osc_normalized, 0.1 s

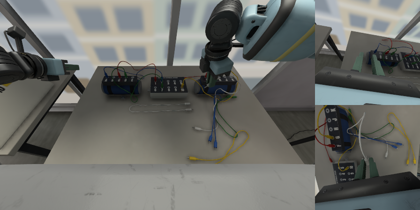R 507 -214 1014, 4 -26 -96, -99 -15 0, 12. L 563 350 1046, 81 -8 -58, -9 -100 0, 25. Base. Head 0 54. Camera 186 0 1303, 59 0 -81, 0 -100 0

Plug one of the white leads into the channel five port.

[0.098, 0.032, 0.017, -0.094, -0.036, 0.170, 1.00, 0.000, 0.000, 0.000, 0.000, 0.000, 0.000, 0.55, 0.000, 0.000, 0.000, 0.000, 0.000]
